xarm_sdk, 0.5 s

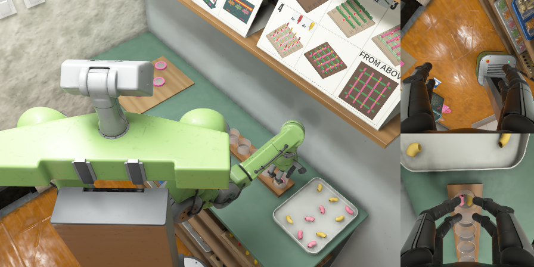R 295 -488 79, 0 0 -100, -65 76 0, 20, tips 19 -18 146, 18 18 146, -18 17 147, -18 -19 147. L 316 369 67, 0 0 -100, 0 -100 0, 126, tips 18 74 147, 18 -74 147, -18 -74 147, -18 74 147. Base. Camera -518 -216 1333, 63 3 -78, 2 -100 -1
right.set_servo_cartesian([295.2, -488.3, 78.5, 179.8, -0.1, -139.7])
right.set_gripper_position(134)
right.move_thumb(19.1, -18.3, 146.4)
right.move_index(18.4, 17.7, 146.4)
right.move_middle(-18.4, 17.2, 146.6)
right.move_ring(-18.4, -18.5, 146.6)
left.set_servo_cartesian([315.9, 368.8, 66.6, -179.9, 0.1, 0.0])
left.set_gripper_position(850)
left.move_thumb(18.4, 74.0, 146.6)
left.move_index(18.4, -74.1, 146.5)
left.move_middle(-18.4, -74.1, 146.5)
left.move_ring(-18.4, 74.1, 146.5)
base.move(0.0, 0.0, 0.0)

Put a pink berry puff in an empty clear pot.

right.set_servo_cartesian([271.8, -504.6, 87.9, 179.9, 0.1, -132.6])
right.set_gripper_position(158)
right.move_thumb(18.2, -19.8, 146.3)
right.move_index(18.4, 20.3, 146.4)
right.move_middle(-18.4, 20.1, 146.7)
right.move_ring(-18.4, -19.6, 146.6)
left.set_servo_cartesian([316.0, 368.6, 66.7, -180.0, 0.1, 0.0])
base.move(-0.1, -0.1, 0.0)
